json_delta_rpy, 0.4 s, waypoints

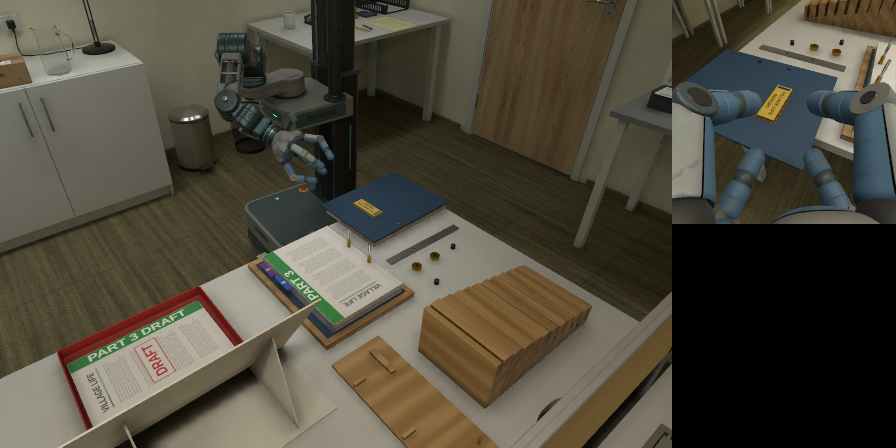R 309 641 885, -45 79 -40, 76 10 -65, 63, tips 0 -41 158, 41 0 158, 0 41 157, -41 0 157. Base. Camera 959 1708 1597, -44 -67 -59, -83 56 -1

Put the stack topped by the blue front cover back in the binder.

{"arm": {"position": {"x": -99.7, "y": -32.4, "z": -34.3}, "rotation": {"roll": 5.4, "pitch": 2.9, "yaw": -18.0}, "thumb": {"thumb_x": 0.0, "thumb_y": -0.7, "thumb_z": -0.1}, "index": {"index_x": 0.1, "index_y": 0.0, "index_z": -0.1}, "middle": {"middle_x": 0.0, "middle_y": 0.1, "middle_z": -0.1}, "ring": {"ring_x": -0.4, "ring_y": 0.0, "ring_z": 0.5}}, "base": {"forward": 0.1, "left": 0.0, "turn_left": 0.0}}
